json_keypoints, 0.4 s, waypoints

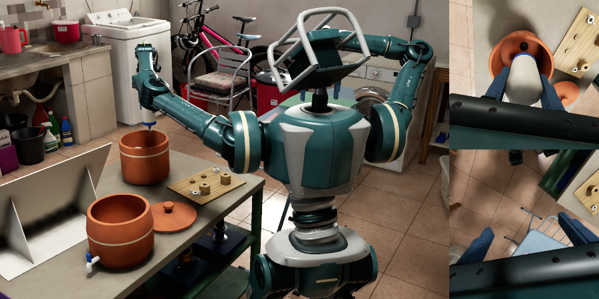R 332 -119 359, 0 0 -100, 0 100 0, 110. L 539 471 278, -1 0 -100, -69 -73 1, 49. Base. Camera -1153 465 865, 90 -15 -41, -16 -99 0
{"right": {"points": [331.8, -119.1, 479.5, 331.9, -183.9, 359.4, 332.0, -53.9, 359.6]}, "left": {"points": [541.2, 470.6, 397.8, 515.9, 446.2, 278.1, 562.9, 496.0, 277.5]}, "base": [0.0, 0.0, 0.000]}

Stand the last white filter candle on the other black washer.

{"right": {"points": [331.6, -119.4, 479.5, 331.6, -184.2, 359.4, 331.7, -54.2, 359.6]}, "left": {"points": [540.7, 471.1, 272.9, 518.8, 450.3, 153.0, 559.3, 494.0, 152.8]}, "base": [0.0, -0.2, 0.000]}
